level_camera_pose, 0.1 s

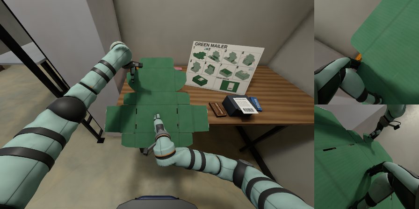R 3 489 302, 0 84 55, -14 -54 83, 81, tips 13 -10 103, 18 89 104, 3 90 105. L -138 352 548, 0 100 0, 0 0 -100, 67, tips 13 0 104, 17 -81 105, 3 -79 105. Base. Head 0 34. Camera 1278, 0 74 68, 100 0 0
R501622325500584555486446583081t500500500i500500500m500500500 L465588387500600500500500400067t500500500i500500500m500500500 B500500500 E500500

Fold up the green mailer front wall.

R501623326500591541486459590081t500505501m500499501 L466590387500600504500504400066i500502500m500501500
